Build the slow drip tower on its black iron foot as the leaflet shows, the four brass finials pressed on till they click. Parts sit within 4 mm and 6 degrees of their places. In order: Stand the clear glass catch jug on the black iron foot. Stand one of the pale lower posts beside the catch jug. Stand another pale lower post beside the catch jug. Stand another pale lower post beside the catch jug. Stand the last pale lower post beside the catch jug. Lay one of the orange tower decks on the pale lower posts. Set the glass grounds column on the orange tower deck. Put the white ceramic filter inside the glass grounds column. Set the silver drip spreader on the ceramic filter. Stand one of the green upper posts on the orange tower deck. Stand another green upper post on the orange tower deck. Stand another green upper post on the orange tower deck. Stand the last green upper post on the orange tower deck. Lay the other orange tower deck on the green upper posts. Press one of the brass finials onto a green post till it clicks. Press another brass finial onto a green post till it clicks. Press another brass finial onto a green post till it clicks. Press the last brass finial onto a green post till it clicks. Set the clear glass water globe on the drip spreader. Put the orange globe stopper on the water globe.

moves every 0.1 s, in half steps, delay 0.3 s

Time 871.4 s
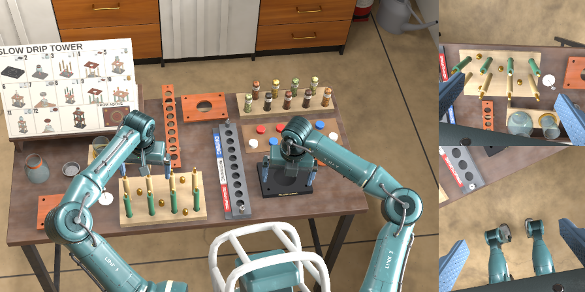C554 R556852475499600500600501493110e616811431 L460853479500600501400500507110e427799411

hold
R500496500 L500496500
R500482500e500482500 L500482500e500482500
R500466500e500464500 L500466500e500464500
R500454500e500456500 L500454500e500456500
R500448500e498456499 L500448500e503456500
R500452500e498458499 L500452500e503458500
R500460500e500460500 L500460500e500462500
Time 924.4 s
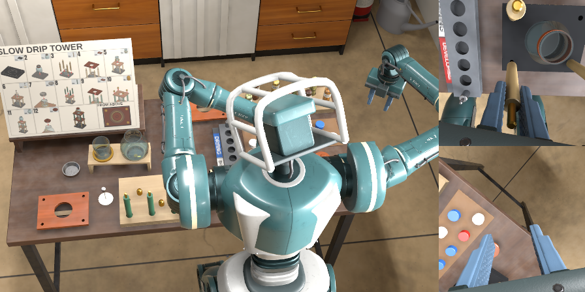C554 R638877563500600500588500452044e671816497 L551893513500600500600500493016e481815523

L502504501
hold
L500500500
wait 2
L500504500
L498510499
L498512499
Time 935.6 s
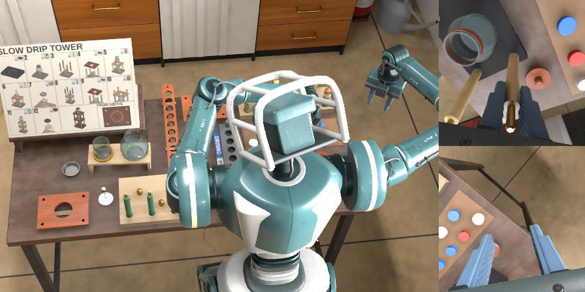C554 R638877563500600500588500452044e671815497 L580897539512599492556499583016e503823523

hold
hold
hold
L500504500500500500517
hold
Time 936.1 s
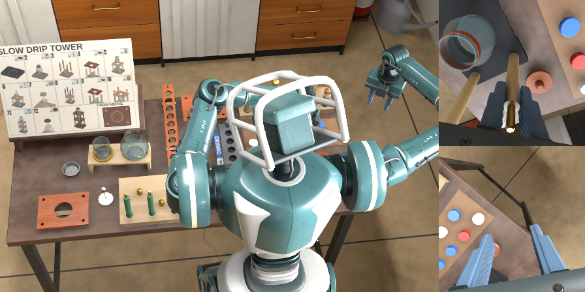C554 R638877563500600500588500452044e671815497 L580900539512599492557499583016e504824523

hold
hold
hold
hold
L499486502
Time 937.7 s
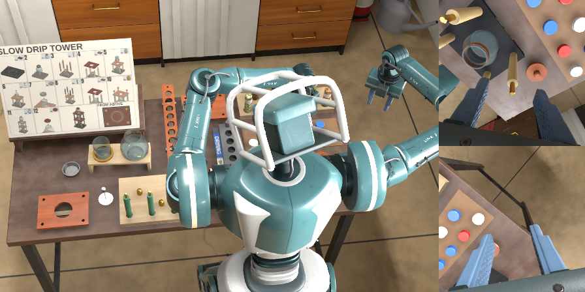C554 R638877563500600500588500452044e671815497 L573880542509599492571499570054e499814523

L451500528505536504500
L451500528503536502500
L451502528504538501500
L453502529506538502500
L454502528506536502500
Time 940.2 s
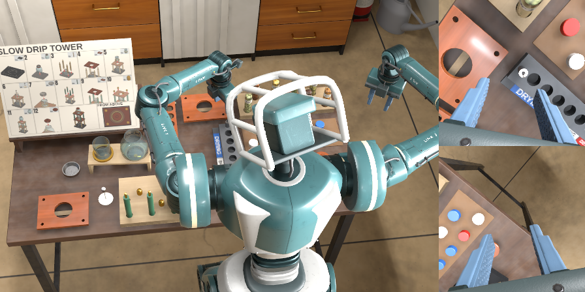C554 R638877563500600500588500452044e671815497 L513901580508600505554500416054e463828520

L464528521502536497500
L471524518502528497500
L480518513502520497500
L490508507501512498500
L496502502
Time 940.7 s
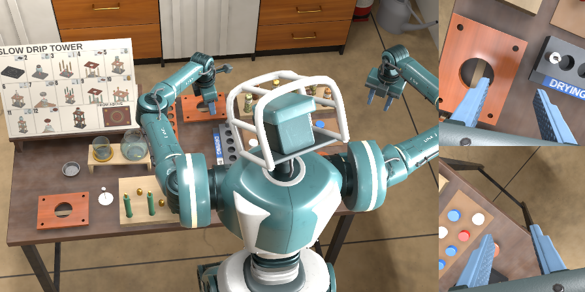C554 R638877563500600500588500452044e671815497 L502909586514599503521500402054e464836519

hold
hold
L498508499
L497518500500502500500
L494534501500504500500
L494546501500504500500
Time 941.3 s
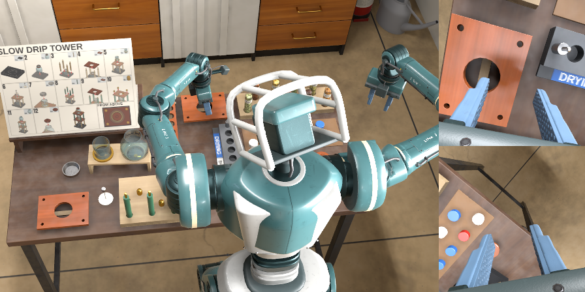C554 R638877563500600500588500452044e671815497 L501910587515599503516500401054e464837519

L494546501500504500500
L497540500
L500530500
L500520500
L500510500
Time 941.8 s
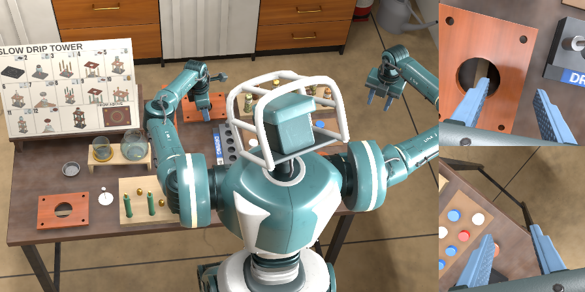C554 R638877563500600500588500452044e671815497 L499921587515599502512500401054e469844519

hold
hold
L500500500500500500460
L500500500500500500460
L500500500500500500460
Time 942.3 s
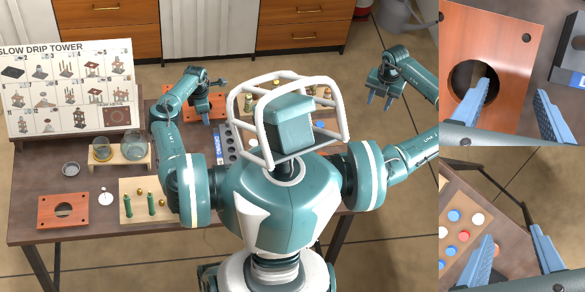C554 R638877563500600500588500452044e671815497 L499925587515599502512500401054e471845518

L500500500500500500460
hold
hold
L500498500
L500488500
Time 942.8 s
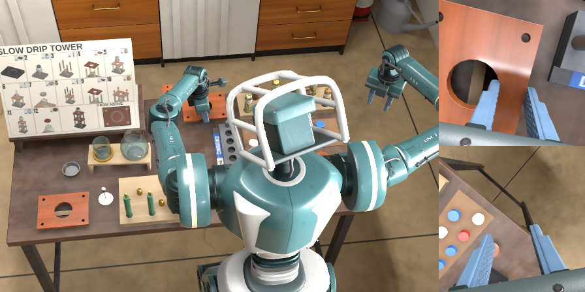C554 R638877563500600500588500452044e671815497 L499925587515599502512500401029e471845518

L499472502
L499448502
L500426500
L500408500
L500400500
L500398500
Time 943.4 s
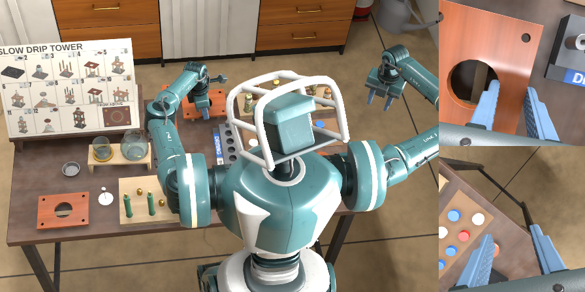C554 R638877564500600500588500452044e671815497 L499918587515599502512500401029e467842519

L504398498e486442502
L515402486
L529412474
L548434456
L563458443
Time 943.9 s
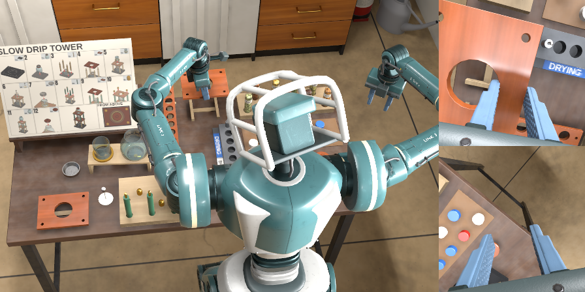C554 R638877564500600500588500452044e671815497 L500891587515599502512500401029e460827518

L571480436
L576494432
L577500431
L576500432
L576502432
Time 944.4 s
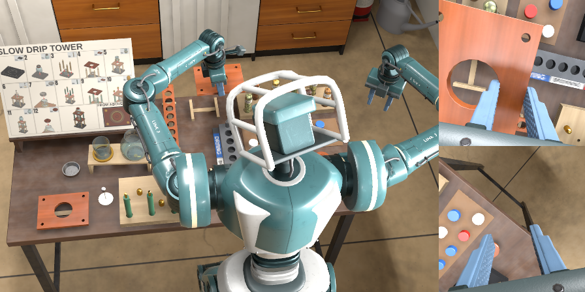C554 R638877563500600500588500452044e671815497 L516876572515599502513500401029e456817517

L576504432e529488512
L576506432
L576506432
L576508432
L575510434
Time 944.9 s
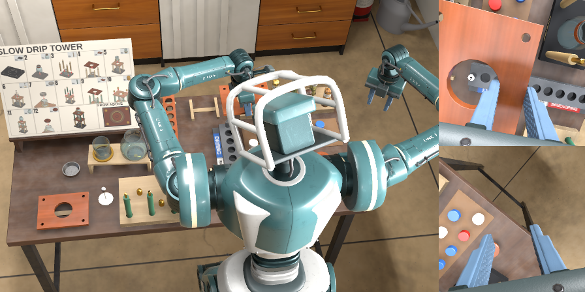C554 R638876564500600500588500452044e671815497 L537877553515599502513500401029e462814519

L575512434
L573512433
L568510436
L559508445
L543506463
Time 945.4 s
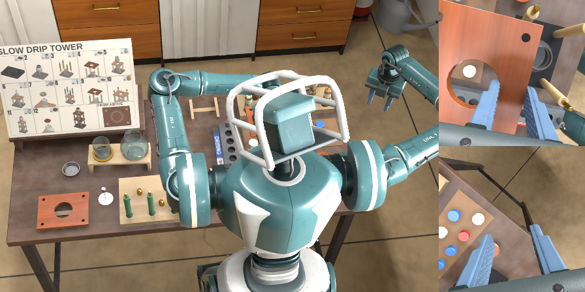C554 R638877563500600500588500452044e671815497 L558880534515599502513500401029e478814523

L527504478
hold
L502500497
hold
hold
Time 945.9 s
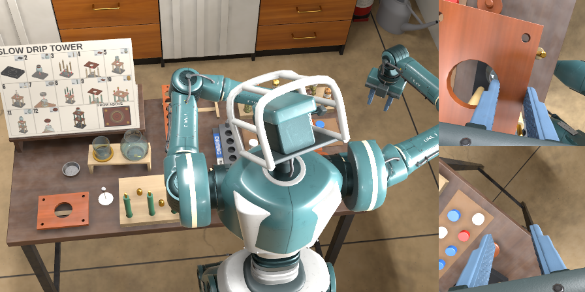C554 R638877563500600500588500452044e671815497 L570882522515599502512500401029e488815524

L496500492
L492500484
L488502473
L485504466
L491508476
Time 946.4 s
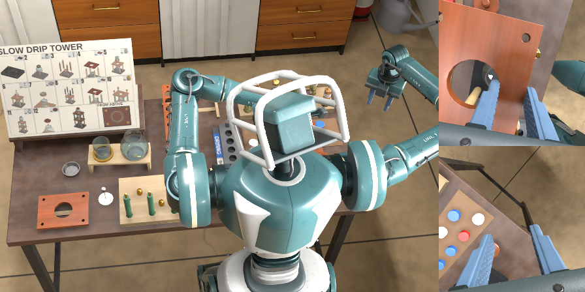C554 R638877564500600500588500452044e671815497 L569882521515599502513500401029e487815524

L496512489
L498508496
hold
hold
L500506500
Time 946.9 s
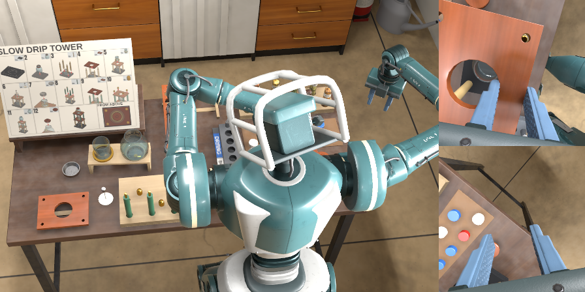C554 R638877563500600500588500452044e671815497 L567884515515599502513500401029e485815524

L500512500e503498500
L501514498
L500510500
L500506500
hold
hold
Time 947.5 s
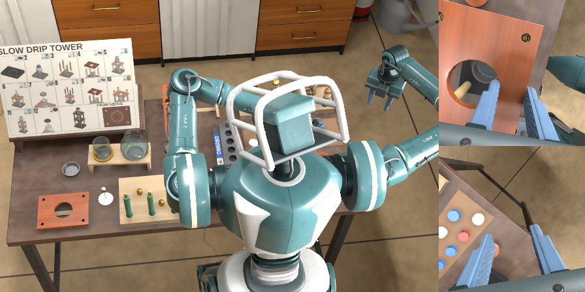C554 R638877563500600500588500452044e671815497 L567887515515599502512500401029e486816524

hold
L500506500
L500512500
L500516500
L500518500
L500516500
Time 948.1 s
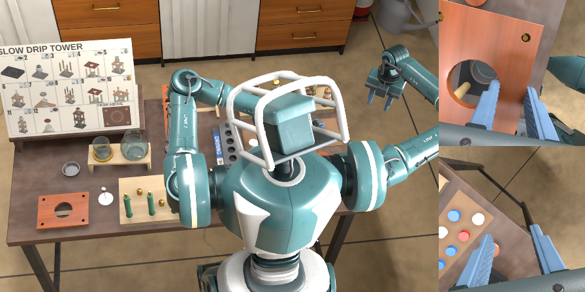C554 R638877563500600500588500452044e671815497 L567888515515599502512500401029e486816524

L500512500
hold
hold
hold
hold
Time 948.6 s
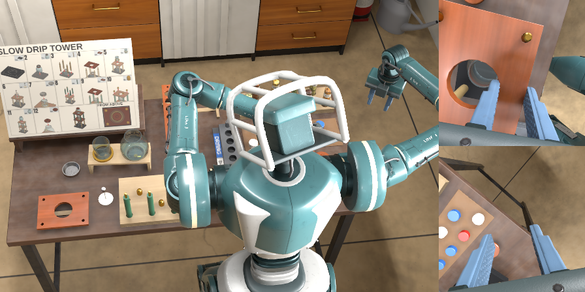C554 R638877563500600500588500452044e671815497 L567892515515599502512500401029e487819524

L500502500500500500517
hold
hold
hold
hold
hold
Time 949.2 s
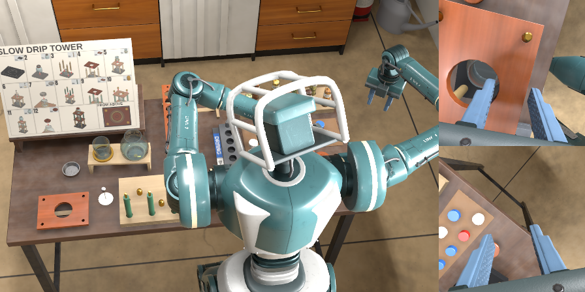C554 R638877563500600500588500452044e671815497 L567892515515599502512500401046e487819524

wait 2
L500486500
L500470500500498500533
L494446501500496503500
L484432501500492503500
L450450503499488502500
L412480504499486502500
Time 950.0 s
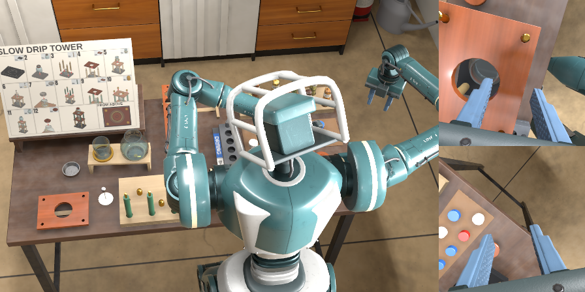C554 R638877563500600500588500452044e671815497 L566886515514599503514501401056e486815524

L394496505498484503500
L392502504499484504500
L392502504499484504500e402490461
L394502505499484504500e405490453
L392502504499484504500
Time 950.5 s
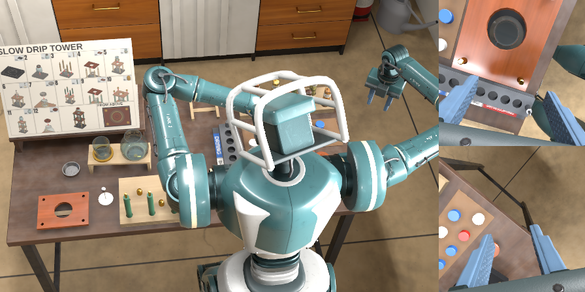C554 R638877563500600500588500452044e671815497 L544879516512599504527501404079e464810519

L392502504498484503500
L394500505498484503500
L394500505499486504500
L394500505499486504500e428504416
L392500504498484503500e436502409
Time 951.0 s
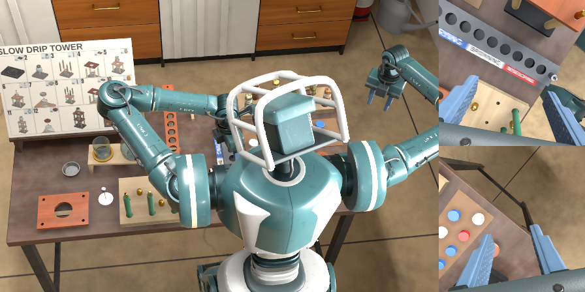C554 R638877563500600500588500452044e671815497 L517879518509599504541500409079e441810507

L395500503498484503500
L395500503499484504500
L392502504499484504500
L394502505498484503500
L394502508498484503500
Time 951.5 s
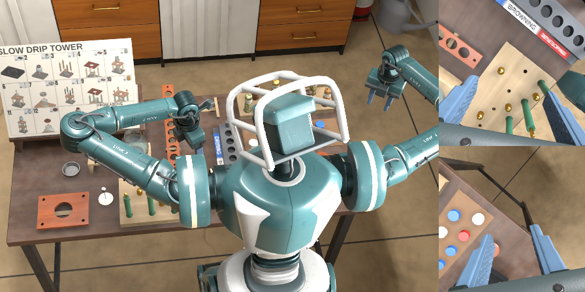C554 R638877563500600500588500452044e671815497 L487879519506600504554500416079e421812482

L394504510498484503500
L395510516498484503500
L398518523498484503500
L403526529499484504500
L405530536499482504500e502498507
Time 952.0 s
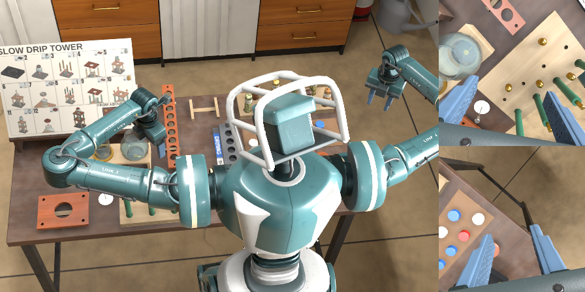C554 R638877563500600500588500452044e671815497 L454880522504600503567499426079e412819458

L409534541498484503500
L412536544498484503500
L419536541499486502500
L428530539499488502500
L450522527500490503500
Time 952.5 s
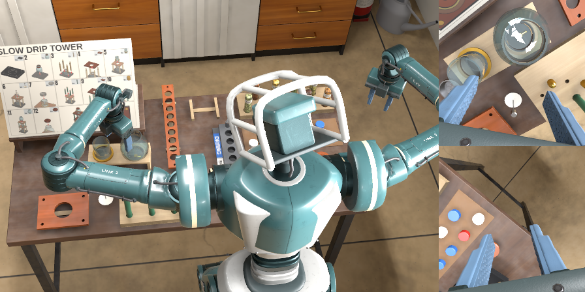C554 R638877563500600500588500452044e671815497 L428889532501600500578499438079e412819460

L471514518500494503500
L488504509
L499500504
hold
L500500500
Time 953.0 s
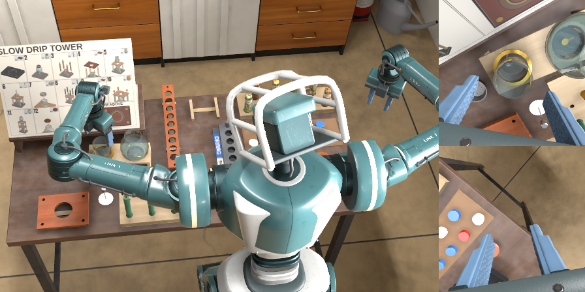C554 R638877563500600500588500452044e671815497 L416894539500600500583500444079e414820466

L500502500
L501510498
L504518498
L504526498
L503532500
L500536500
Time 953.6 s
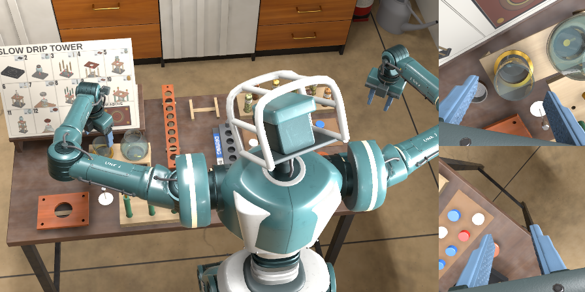C554 R638877563500600500588500452044e671815497 L416896539500600500583500444079e414821467

L500536500
L501530498
L500520500
L500510500e499494504
hold
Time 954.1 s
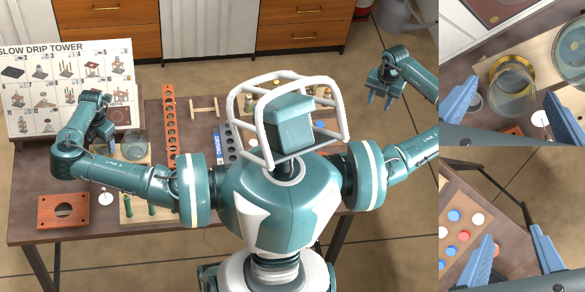C554 R638877563500600500588500452044e671815497 L417905539500600500582500443079e414823469

hold
hold
L500500500500500500460
L500500500500500500460
L500500500500500500460
L500500500500500500460
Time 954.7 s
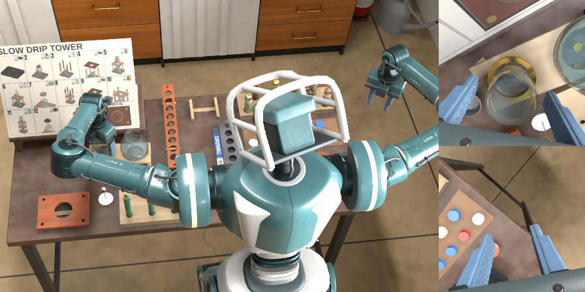C554 R638877563500600500588500452044e671815497 L417906539500600500583500444079e415823469

L500500500500500500460
L500500500500500500490
L500498500500500500490
L500488500500500500490
L500472500
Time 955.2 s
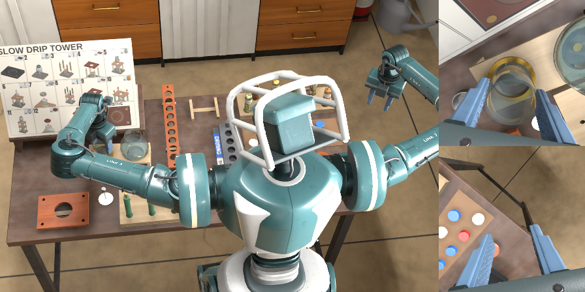C554 R638877563500600500588500452044e671815497 L417906539500600500583500443054e415823469

L499444502
L499420502
L500406500
L500398500
L503396500
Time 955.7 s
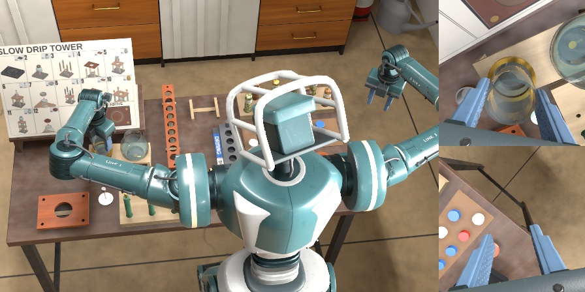C554 R638877563500600500588500452044e671815497 L416897539500600500583500443054e414820466

L511398498
L538414493
L567434488e501482496
L588464483e501486498
L599488482e502490504
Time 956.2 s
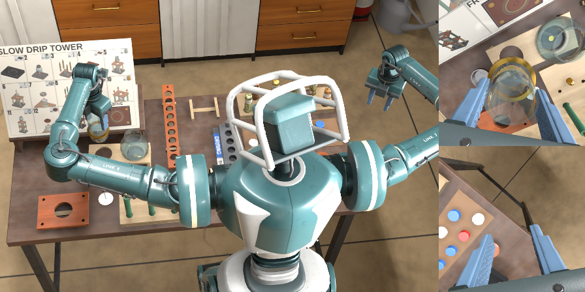C554 R638877563500600500588500452044e671815497 L419870538500600500583500444054e413815463

L602498482e503494512
L604500481e506490519
L606500482e508488529
L606500482e512484537
L604500481e516480542
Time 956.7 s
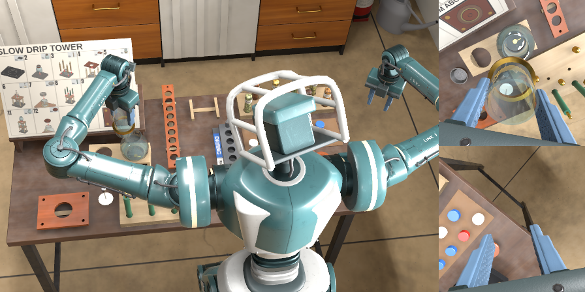C554 R638877563500600500588500452044e671815497 L441863534499600500583501444054e414813464

L603500480
L604500481
L604500481
L603500483
L603500483e548470569
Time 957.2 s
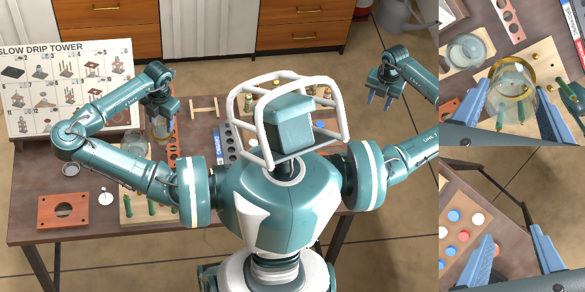C554 R638877563500600500588500452044e671815497 L473863527499600500583501444054e419807478

L604500481e557468571
L604498481e564474571
L603500483e573478570
L604500486498500499500e582480567
L606502492e590484563
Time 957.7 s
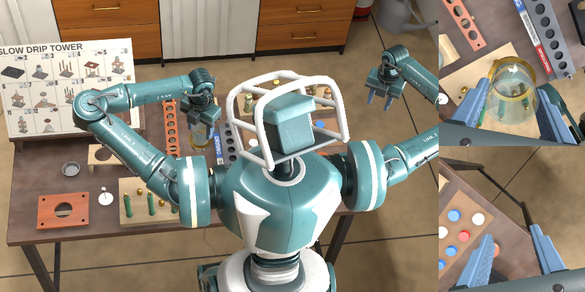C554 R638877563500600500588500452044e671815497 L502863522499600500583501444054e435799497

L606504500e595488557
L604506508
L602508514
L603510520
L601510526
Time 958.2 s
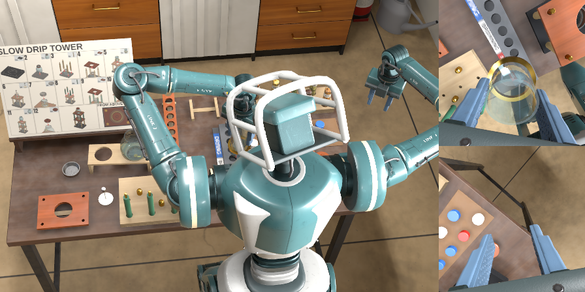C554 R638877563500600500588500452044e671815497 L531864519499600500583501444054e461795514

L594510526
L580508523
L558506519
L535504514
L515502506
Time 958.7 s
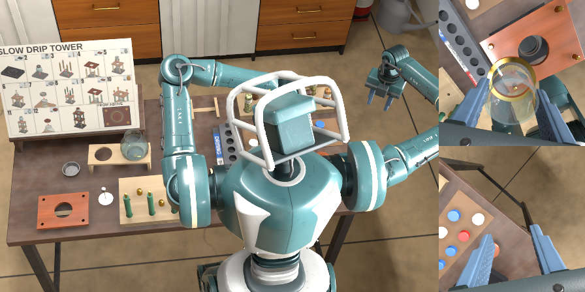C554 R638877564500600500588500452044e671815497 L559867524499600500583501444054e487799520

hold
L499498502
hold
hold
hold
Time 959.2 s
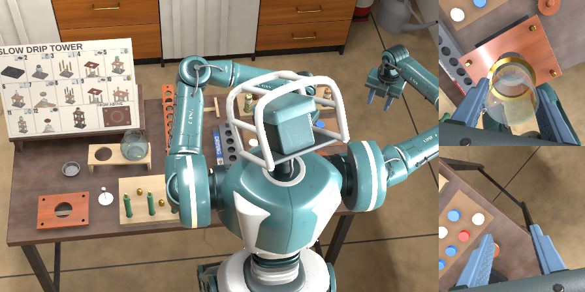C554 R638877563500600500588500452044e671815497 L566868526500600500583500444054e492800521

L500504500
L500510500
L500518500
L500524500
L498530499
L498534499
L500534500
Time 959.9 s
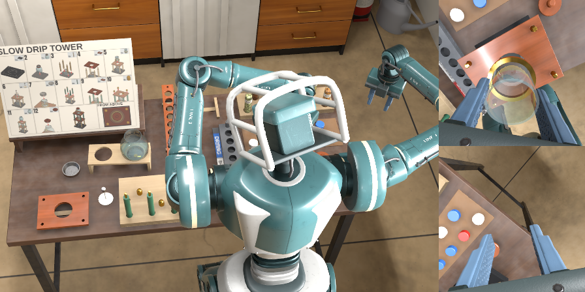C554 R638877563500600500588500452044e671815497 L565871526500600500583501444054e492801521

L500532500
L500526500
L500518500
L500508500
L500502500
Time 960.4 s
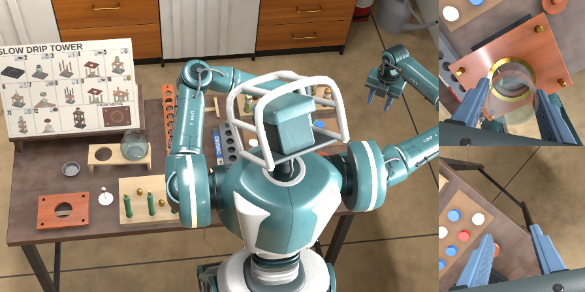C554 R638877563500600500588500452044e671815497 L565880526499600500583501444054e493806522

hold
hold
L500502500500500500517
hold
hold
hold
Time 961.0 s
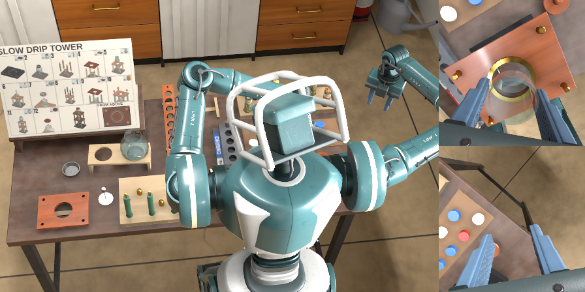C554 R638877563500600500588500452044e671815497 L565881526499600501583501444054e493806522

hold
hold
L500486500
L500470500
L498446499
L488432499500500500469
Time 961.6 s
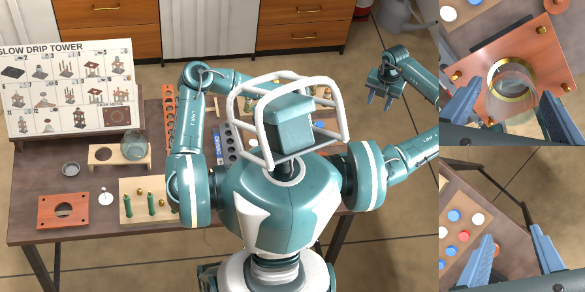C554 R638877563500600500588500452044e671815497 L565881526499600500583501444071e493806522

L452452494
L415484486e414476488
L396500482
L393500482500500500500
L396500482
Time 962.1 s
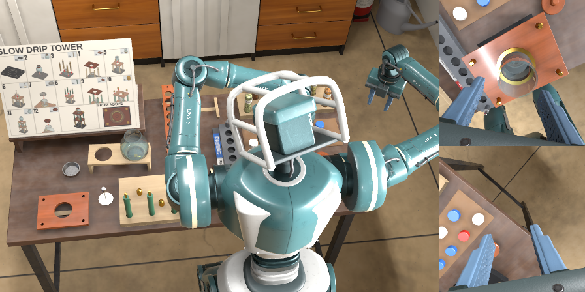C554 R638877563500600500588500452044e671815497 L558869525500600501583501444056e482798520

L395502483
L395502483
L395500483
L396500482e407506434
L396502482e411508425
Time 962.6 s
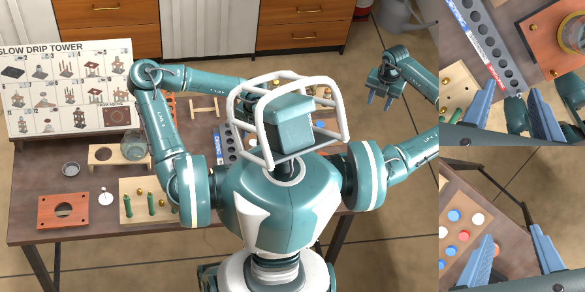C554 R638877563500600500588500452044e671815497 L532869521500600501583500444040e458798514

L396508484e414518418
L396514484
L398520483
L400528482
L404538485
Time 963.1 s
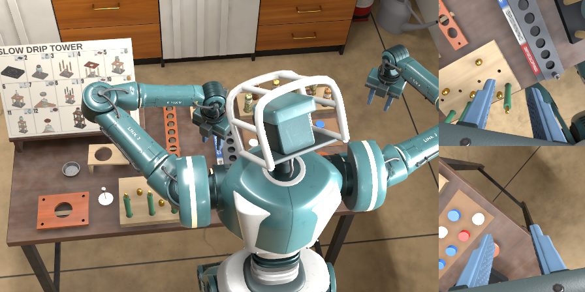C554 R638877563500600500588500452044e671815497 L500870516501600501583500444040e427803489

L405544483
L406546484
L408546486
L408546486
L406548484
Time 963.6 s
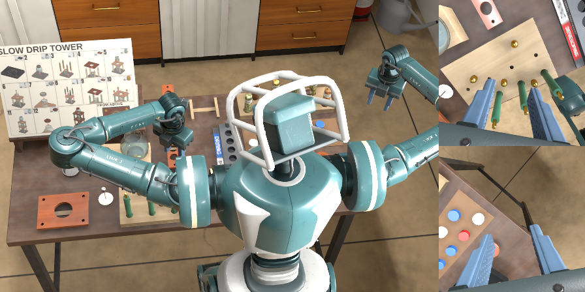C554 R638877563500600500588500452044e671815497 L472879512501600500583499444040e413816462

L406548484
L406546484
L408546486
L408546486
L415544486
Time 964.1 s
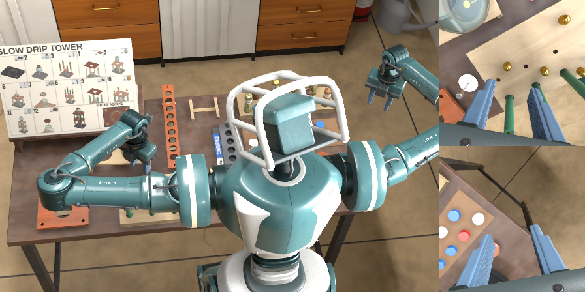C554 R638877563500600500588500452044e671815497 L449892508501600500583499443040e411823445

L425540486
L446528492
L468516496
L486506499
hold
